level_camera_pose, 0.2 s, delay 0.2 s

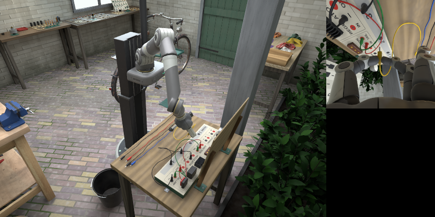R 173 894 979, 37 90 24, -46 -5 89, 5, tips 0 -17 158, 30 106 171, 0 11 160, -30 94 176. Base. Camera 1039, 0 59 81, 100 -1 0
R543723495537590524454495589005t500500500i500500500m500500500r500500500 B500500500

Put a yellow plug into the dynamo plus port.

R570724507565570530466492594000t500510494i500502499m500485491r500501500
